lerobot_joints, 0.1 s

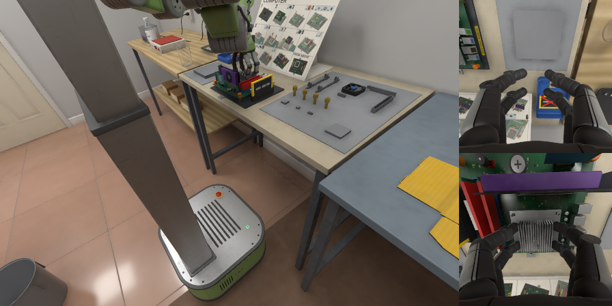R joints -45 13 22 66 135 127 93, 411 139 852, 0 0 -100, 4 100 0, 52, tips 18 -33 146, 18 34 146, -18 34 147, -18 -34 147. L joints 28 -12 69 52 125 141 5, 460 398 952, 0 0 -100, 4 100 0, 28, tips 18 22 146, 18 -22 147, -18 -23 147, -18 22 146. Torso joints 774. Base. Camera -132 -549 1193, 37 65 -66, 80 -59 -13
{"right_j1.pos": -45.4, "right_j2.pos": 12.9, "right_j3.pos": 22.3, "right_j4.pos": 66.2, "right_j5.pos": 135.3, "right_j6.pos": 126.6, "right_j7.pos": 92.8, "right_grip.pos": 41, "right_thumb_x.pos": 18.4, "right_thumb_y.pos": -33.4, "right_thumb_z.pos": 146.3, "right_index_x.pos": 18.4, "right_index_y.pos": 34.5, "right_index_z.pos": 146.5, "right_middle_x.pos": -18.4, "right_middle_y.pos": 34.5, "right_middle_z.pos": 146.6, "right_ring_x.pos": -18.4, "right_ring_y.pos": -33.5, "right_ring_z.pos": 146.7, "left_j1.pos": 27.7, "left_j2.pos": -11.5, "left_j3.pos": 69.1, "left_j4.pos": 52.2, "left_j5.pos": 124.8, "left_j6.pos": 141.4, "left_j7.pos": 4.9, "left_grip.pos": 22, "left_thumb_x.pos": 18.4, "left_thumb_y.pos": 22.0, "left_thumb_z.pos": 146.2, "left_index_x.pos": 18.4, "left_index_y.pos": -21.9, "left_index_z.pos": 146.8, "left_middle_x.pos": -18.4, "left_middle_y.pos": -22.6, "left_middle_z.pos": 146.6, "left_ring_x.pos": -18.4, "left_ring_y.pos": 22.4, "left_ring_z.pos": 146.5, "t1.pos": 773.6, "forward.pos": 0.0, "left.pos": 0.0, "turn_left.pos": 0.0}

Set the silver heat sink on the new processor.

{"right_j1.pos": -45.6, "right_j2.pos": 12.8, "right_j3.pos": 22.5, "right_j4.pos": 66.2, "right_j5.pos": 134.8, "right_j6.pos": 126.9, "right_j7.pos": 92.8, "right_grip.pos": 43, "right_thumb_x.pos": 18.4, "right_thumb_y.pos": -34.9, "right_thumb_z.pos": 146.3, "right_index_x.pos": 18.4, "right_index_y.pos": 36.4, "right_index_z.pos": 146.5, "right_middle_x.pos": -18.4, "right_middle_y.pos": 36.4, "right_middle_z.pos": 146.6, "right_ring_x.pos": -18.4, "right_ring_y.pos": -34.9, "right_ring_z.pos": 146.7, "left_j1.pos": 27.7, "left_j2.pos": -11.5, "left_j3.pos": 69.1, "left_j4.pos": 52.2, "left_j5.pos": 124.8, "left_j6.pos": 141.4, "left_j7.pos": 4.9, "left_grip.pos": 22, "left_thumb_x.pos": 18.4, "left_thumb_y.pos": 22.0, "left_thumb_z.pos": 146.2, "left_index_x.pos": 18.4, "left_index_y.pos": -21.3, "left_index_z.pos": 146.8, "left_middle_x.pos": -18.4, "left_middle_y.pos": -22.7, "left_middle_z.pos": 146.6, "left_ring_x.pos": -18.4, "left_ring_y.pos": 22.5, "left_ring_z.pos": 146.4, "t1.pos": 773.6, "forward.pos": -0.1, "left.pos": 0.0, "turn_left.pos": 0.0}
